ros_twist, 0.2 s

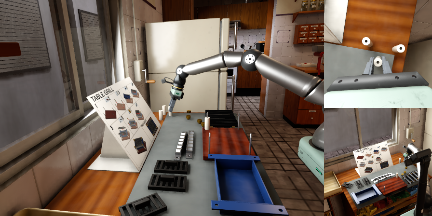R 733 -297 52, 33 9 -94, 26 -97 0, 20. Base. Camera 568 865 410, 17 -94 -29, -98 -17 -5

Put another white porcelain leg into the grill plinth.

twist: {linear: {x: 0.000, y: 0.000, z: 0.060}, angular: {x: 0.00, y: 0.00, z: 0.00}}
gripper: {position: 0.013}
cmd_vel: {linear: {x: 0.000, y: 0.000}, angular: {z: 0.00}}
